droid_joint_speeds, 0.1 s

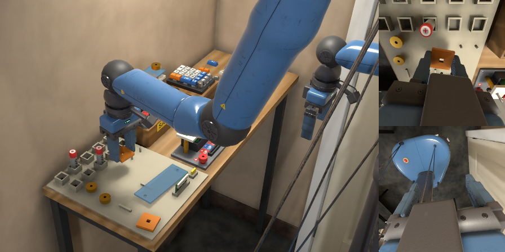R joints 1 -47 129 0 -82 0, 151 -216 98, 0 0 -100, 0 -100 0, 94. L joints -8 13 77 0 -90 2, 510 155 69, 0 0 -100, -11 -99 0, 42. Torso joints 833. Base. Camera -169 864 876, 45 -67 -60, -82 -58 3

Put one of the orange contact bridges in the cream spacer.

[-0.04, 0.00, 0.00, 0.00, -0.01, 0.04, 0.00, -0.39, -0.05, 0.24, 0.00, -0.21, -0.66, 0.59, 0.000, 0.000, 0.000, 0.00]
